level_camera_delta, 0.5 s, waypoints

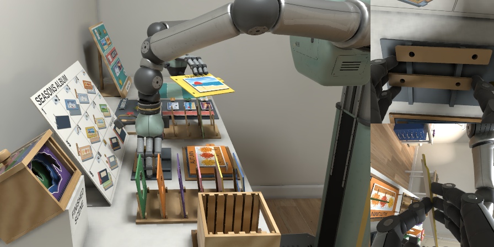R 46 254 1139, 67 15 -73, 15 -99 -6, 0, tips 0 -8 144, 23 5 147, 0 6 147, -23 6 146. L -93 454 909, 1 100 -1, -4 1 100, 115, tips 0 65 146, 23 -56 148, 0 -68 145, -23 -54 148. Base. Camera 471, 0 35 94, 100 -1 0

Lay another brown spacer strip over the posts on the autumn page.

R511505492492510483500t500527483i500483490m500481490r500485492 L515472497500483500485t500486501i500503500m500519503r500503500 B500500500
